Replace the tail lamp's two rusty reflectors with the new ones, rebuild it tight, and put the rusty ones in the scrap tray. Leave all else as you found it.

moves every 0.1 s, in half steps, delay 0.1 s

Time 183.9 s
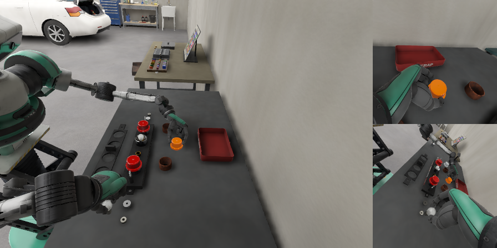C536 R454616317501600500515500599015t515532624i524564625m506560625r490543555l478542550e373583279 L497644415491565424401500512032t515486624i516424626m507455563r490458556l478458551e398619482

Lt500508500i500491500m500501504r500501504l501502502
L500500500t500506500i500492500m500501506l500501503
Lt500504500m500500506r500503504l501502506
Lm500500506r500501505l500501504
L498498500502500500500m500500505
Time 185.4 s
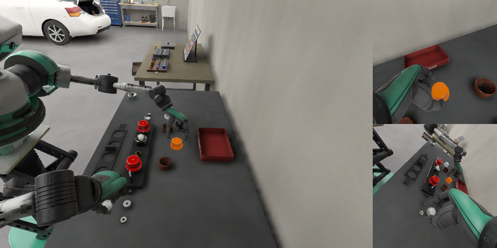C536 R454616317501600500515500599015t515532624i524564625m506560625r490543555l478542550e374583279 L497636415497592461400499504041t515492624i515415626m506456574r490460566l479461560e405605481

L499474488540494498500
L497478488540494498500
L497484488540494498500
L498488490532496497500
hold
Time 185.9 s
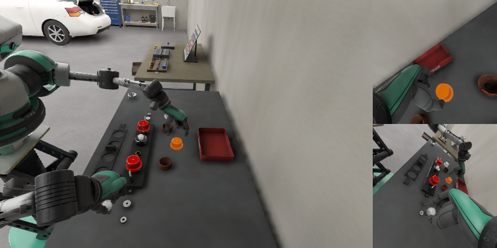C536 R454616317501600500515500599015t515532624i524564625m506560625r490543555l478542550e374583279 L497631414500600496400500499041t515492624i515415626m506456574r490460566l479461560e410596472

hold
L498500504500500500500
hold
hold
L500498498
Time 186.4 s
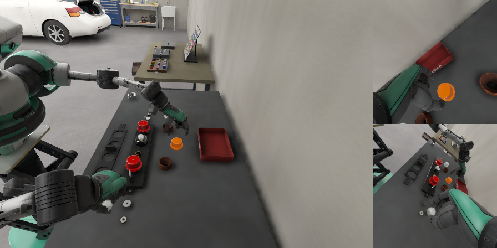C536 R454616317501600500515500599015t515532624i524564625m506560625r490543555l478542550e374583279 L497631414500600500400500498041t515492624i515415626m506456574r490460566l479461560e410596471

hold
Lt500501500i500499500m500500501
Lt500505501i501494501m499499512
Lt500512500i505486500m498488533
Lt500517499i506484499m499459547
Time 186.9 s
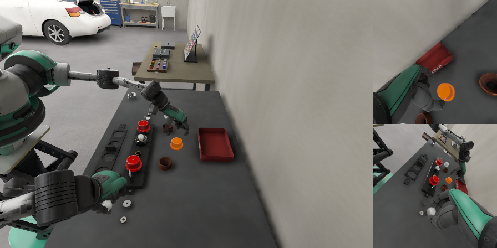C536 R454616317501600500515500599015t515532624i524564625m506560625r490543555l478542550e374583279 L497631414500600500400500498046t515495625i516410626m506457581r490460566l479461560e410596471

Lt500515498i507486498m501445537
Lm502451517
Lm501472503
hold
Lm500496500
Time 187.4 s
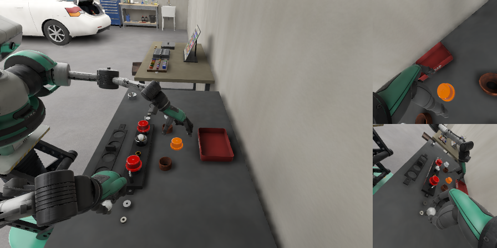C536 R454616317501600500515500599015t515532624i524564625m506560625r490543555l478542550e374583279 L497631414500600500400500498096t515511623i524394624m506398625r490460566l479461560e410596471

L500502500t500495501i500508501m500508500
L500504500t500490501i500514501m500511500
L498508500t500487501i500514501m500511500
L498512500t500487500i500512500m500511500
L498516500t500489500i500505500m500512500
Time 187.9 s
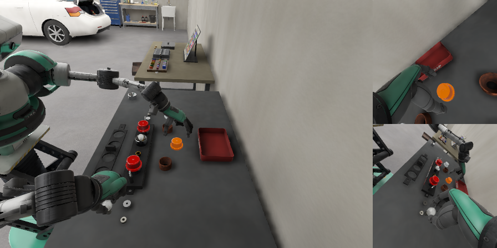C536 R454616317501600500515500599015t515532624i524564625m506560625r490543555l478542550e374583279 L497632413500600500400500498078t515500625i524409626m506406626r490460566l479461560e410597471

L498518500t500495500i500504500m500506500
L498520500t500495500i500504500m500505500
L498522500t500496500i500502500m500501500
L498522500t500486499i500506500m500506499r500499498l500499498
L500520500t500499500i500501500m500501500r500499500l500499500
